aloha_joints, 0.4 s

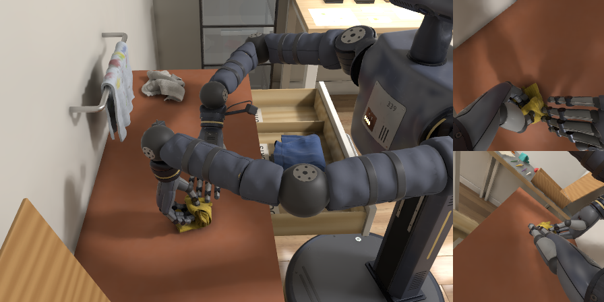R joints 62 54 -71 111 88 -53 -22, 482 -129 763, 3 6 -100, 32 94 7, 29, tips 55 104 74, 27 144 97, 4 153 102, -18 144 98, -40 123 85. L joints 86 0 -88 46 92 -94 44, 561 -21 794, -71 3 -71, -70 4 71, 9, tips 16 -40 121, 21 -63 124, 4 -64 124, -13 -64 122, -28 -66 110. Torso joints 538. Base. Camera 671 697 1550, -20 -75 -63, -97 25 0
[1.500, -0.005, -1.540, 0.810, 1.598, -1.644, 0.767, 0.09, 0.016, -0.040, 0.121, 0.021, -0.063, 0.124, 0.004, -0.064, 0.124, -0.013, -0.064, 0.122, -0.028, -0.066, 0.110, 1.083, 0.950, -1.238, 1.933, 1.534, -0.924, -0.389, 0.31, 0.055, 0.104, 0.074, 0.027, 0.144, 0.097, 0.004, 0.153, 0.102, -0.018, 0.144, 0.098, -0.040, 0.123, 0.085, 0.538, 0.000, 0.000, 0.000]

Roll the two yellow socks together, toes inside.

[1.527, 0.009, -1.587, 0.840, 1.610, -1.587, 0.781, 0.44, 0.015, -0.014, 0.124, 0.021, -0.083, 0.126, 0.004, -0.082, 0.125, -0.013, -0.082, 0.122, -0.028, -0.084, 0.110, 1.086, 0.941, -1.236, 1.914, 1.542, -0.929, -0.401, 0.31, 0.055, 0.104, 0.074, 0.027, 0.143, 0.097, 0.004, 0.154, 0.102, -0.018, 0.144, 0.098, -0.040, 0.123, 0.085, 0.538, 0.000, 0.000, 0.000]
